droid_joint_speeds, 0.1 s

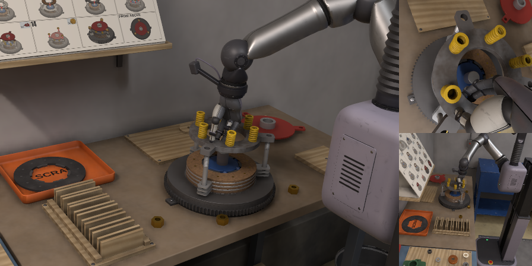R joints 136 13 48 105 -51 -58 135, 449 49 157, -15 57 -81, 30 -76 -58, 14, tips 15 38 99, 20 66 106, 6 63 106, -8 37 47. Torso joints 780. Base. Camera -393 772 676, 71 -57 -41, -60 -80 8

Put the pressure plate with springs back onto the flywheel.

[0.05, -0.02, -0.01, 0.00, 0.05, -0.01, -0.06, 1.00, -0.003, -0.006, 0.015, 0.000, 0.000, 0.000, 0.000, 0.000, 0.000, 0.000, 0.000, 0.000, -0.009, 0.000, 0.000, 0.00]
